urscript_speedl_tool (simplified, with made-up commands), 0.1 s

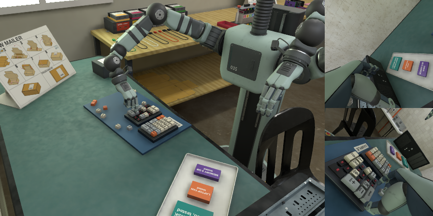R -125 618 948, 0 100 1, 67 1 -74, 30, tips 12 10 104, 13 68 105, 5 36 62, -8 34 55. L 299 377 609, 0 100 0, 74 0 67, 81, tips 13 10 103, 18 -89 104, 3 -89 105, -11 -90 102. Base. Camera 686, 1 55 84, 100 -2 0

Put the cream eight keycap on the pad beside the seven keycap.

right: speedl(in_tool([-0.011, -0.011, -0.009, 0.00, 0.01, 0.17]), a=5)
right: rq_move(173)
right: set_thumb([0.000, 0.026, 0.000])
right: set_index([0.000, -0.026, 0.000])
right: set_middle([0.000, 0.000, 0.000])
right: set_ring([0.000, 0.000, 0.000])
left: speedl(in_tool([0.000, 0.000, 0.000, 0.00, 0.00, 0.00]), a=5)
left: rq_move(0)
left: set_thumb([0.000, 0.000, 0.000])
left: set_index([0.000, 0.000, 0.000])
left: set_middle([0.000, 0.000, 0.000])
left: set_ring([0.000, 0.000, 0.000])
set_base([0.000, 0.000, 0.00])
